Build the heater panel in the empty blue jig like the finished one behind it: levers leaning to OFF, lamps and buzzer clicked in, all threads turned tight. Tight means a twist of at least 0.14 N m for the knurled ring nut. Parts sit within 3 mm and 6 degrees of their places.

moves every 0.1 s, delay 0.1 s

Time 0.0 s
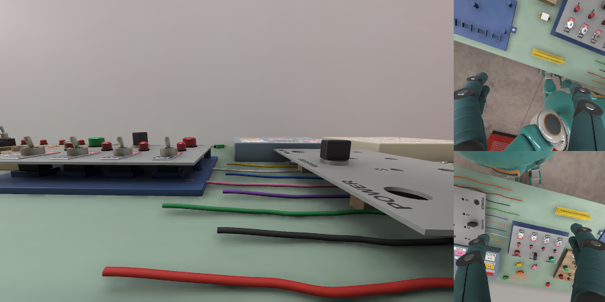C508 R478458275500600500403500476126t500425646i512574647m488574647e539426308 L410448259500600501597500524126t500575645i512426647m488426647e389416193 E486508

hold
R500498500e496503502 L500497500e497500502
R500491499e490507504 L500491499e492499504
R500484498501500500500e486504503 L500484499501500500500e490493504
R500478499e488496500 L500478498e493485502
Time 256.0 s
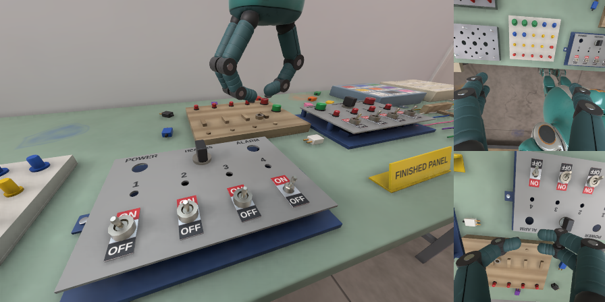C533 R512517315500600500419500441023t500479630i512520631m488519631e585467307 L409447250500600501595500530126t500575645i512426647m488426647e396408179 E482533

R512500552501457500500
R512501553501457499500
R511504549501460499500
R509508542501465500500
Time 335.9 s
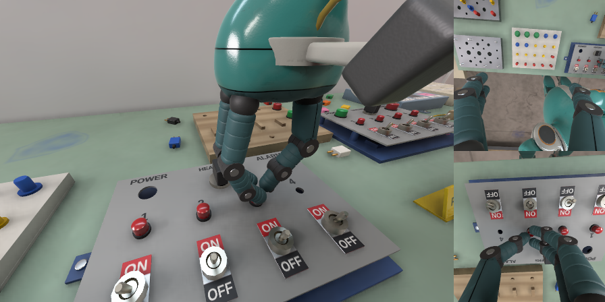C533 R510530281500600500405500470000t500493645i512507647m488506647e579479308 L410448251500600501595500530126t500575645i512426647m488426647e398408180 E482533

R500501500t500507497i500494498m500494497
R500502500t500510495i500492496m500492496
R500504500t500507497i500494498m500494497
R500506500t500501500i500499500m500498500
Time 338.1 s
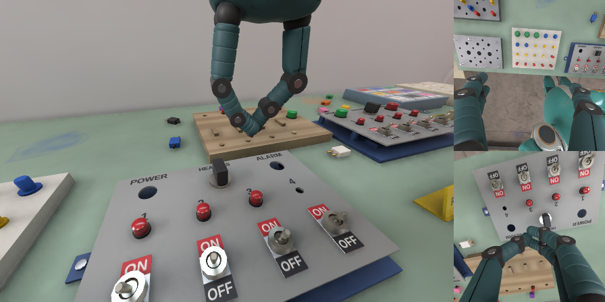C533 R508517296500600500400500491000t500495644i512505645m488504645e580471309 L410447251500600501595500530126t500575645i512426647m488426647e398408180 E482533

R491500563501526500500i500508501m500508501
R491501563501525500500
R491501563501525500500
R491502562501525500500e475494504
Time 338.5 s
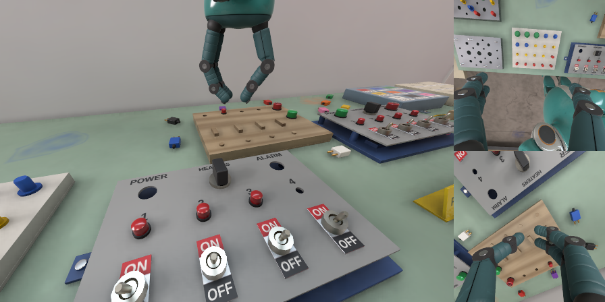C533 R504517327500600499406500533016t500483646i512516646m488516647e573470310 L410447251499600501595500530126t500575645i512426647m488426647e398408180 E482533

R491502560501525500500
R492504558501524500500
R493510548501520500500
R495517535501514500500
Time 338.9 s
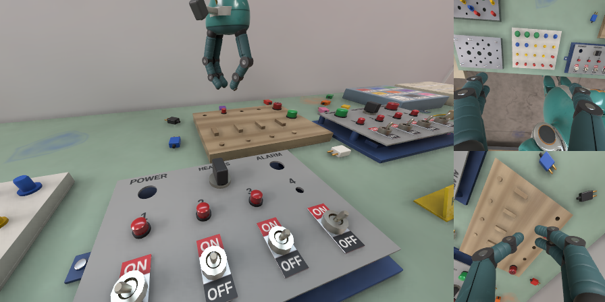C533 R500518353500600499424501565017t500482646i512516646m488516647e559468311 L410447251499600501595500530126t500575645i512426647m488426647e398408180 E482533

R497522521502508500500
R498524509502504499500
R499520503
R499513501
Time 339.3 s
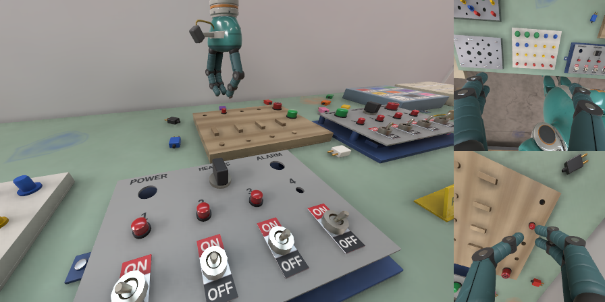C533 R499527361501600500432501573017t500482646i512516646m488516647e553472310 L410447251499600501595500530126t500575645i512426647m488426647e398408180 E482533

R499507500
R500503499
hold
hold
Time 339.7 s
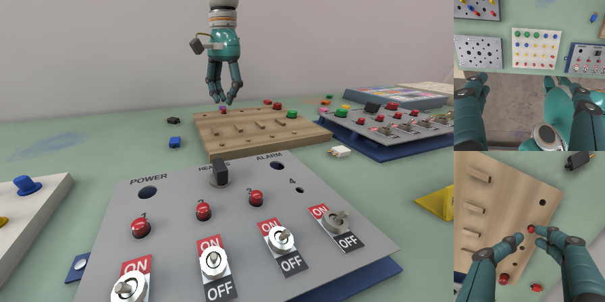C533 R499530361500600500432500573017t500482646i512516646m488516647e553473310 L410447251500600501595500530126t500575645i512426647m488426647e398408180 E482533

R499505500
R499510500
R500514500
R500515501500499501500
